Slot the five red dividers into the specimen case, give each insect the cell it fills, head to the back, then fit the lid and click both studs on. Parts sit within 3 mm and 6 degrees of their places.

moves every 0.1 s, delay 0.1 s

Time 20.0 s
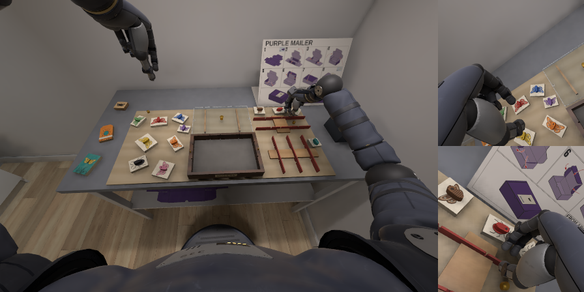C554 R581616385500600500494500600015t515532624i524562625m506562625r490540566l478539559e611590289 L460544338500600500508500400014t515474624i515434626m506456574r490460566l479461560e389520287

R500514499t500506500i500495500m500495500
R500515499t500505500i500494500m500495500
R500512500t500504500i500494500m500495500
Rt500505500i500494500m500495500
Rt500505498i500498499m500499499
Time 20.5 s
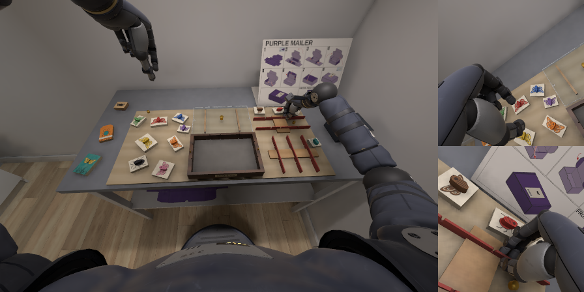C554 R581623385500600500494500600000t515538625i524554626m506554626r490540566l478539559e611593288 L460544338500600500508500400014t515474624i515434626m506456574r490460566l479461560e389520287

Rt501512495i499496497m500497497r500500498l501500498
Rt502517493i498493496m499493496r500500497
Rm499492496r500500497l501500497
R500499500i498491497r500500497
R500496500r500500497l501500497
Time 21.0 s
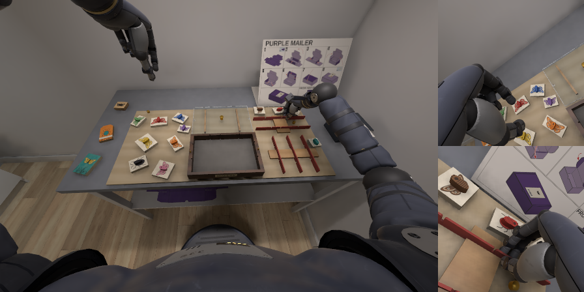C554 R581623385500600500494500600000t515541624i524554625m506554625r490540563l479539557e611593288 L460544338500600500508500400014t515474624i515434626m506456574r490460566l479461560e389520287

R500489500r500500497
R501480500r500500497l500500498
R498472498500497500500r500501497l500500498
R493467495500493500500
R483471488499483500500
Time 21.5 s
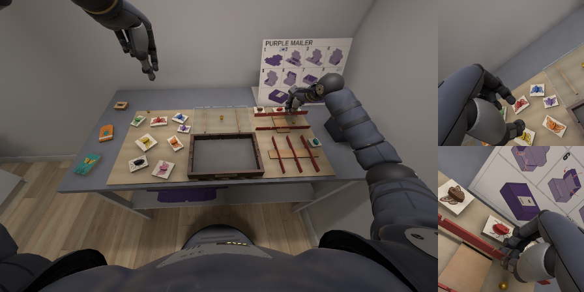C554 R580613385500600500491500600000t515540624i524553626m506554625r490540558l479539553e611590289 L460544338500600500508500400014t515474624i515434626m506456574r490460566l479461560e389520287

R471481480499470500500r499501498l500501499
R464489475499462499500
R462493473499460499500
R461496472498459500500r500502499l500501499
R460497472498459500500
